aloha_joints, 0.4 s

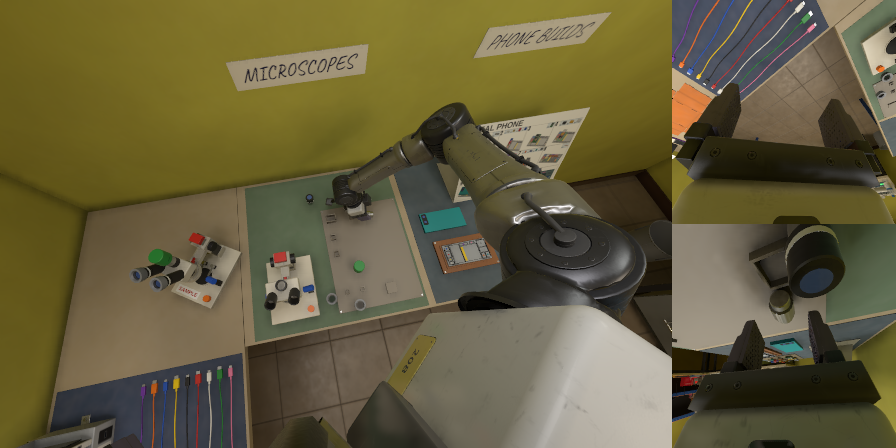R joints 53 50 -105 85 66 -74 6, 357 -397 825, -34 -30 -89, 67 -74 0, 54. L joints 62 85 -74 136 80 -83 51, 325 375 1142, 0 0 -100, 0 -100 0, 94. Torso joints 523. Base. Head -50 69. Camera 196 -43 1646, 23 -28 -93, -77 -64 0
[1.076, 1.491, -1.289, 2.371, 1.391, -1.451, 0.885, 1.00, 0.917, 0.866, -1.830, 1.480, 1.156, -1.285, 0.103, 0.57, 0.523, 0.000, 0.000, 0.000, -0.873, 1.200]

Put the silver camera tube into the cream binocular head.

[1.076, 1.491, -1.289, 2.371, 1.391, -1.451, 0.886, 1.00, 0.863, 0.849, -1.831, 1.413, 1.139, -1.220, 0.081, 0.57, 0.523, 0.000, 0.000, 0.000, -0.871, 1.199]
